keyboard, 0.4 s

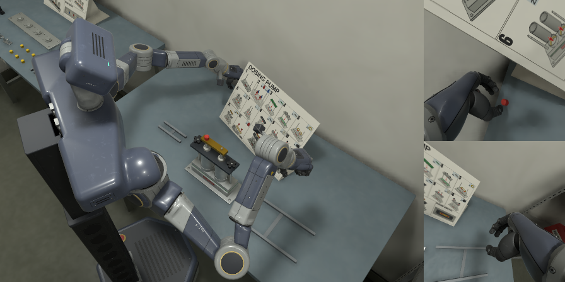R 246 954 608, 0 100 1, 89 0 45, 27, tips 15 26 124, 24 68 126, 6 68 125, -10 40 66, -21 40 59. L 112 1206 1250, 5 98 18, -99 7 -13, 32, tips 15 -23 124, 23 -70 125, 6 -71 125, -10 -40 66, -21 -39 59. Base. Camera 2123, 0 79 61, 100 0 0

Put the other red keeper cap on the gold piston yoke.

L> d1 f29 w6 j1
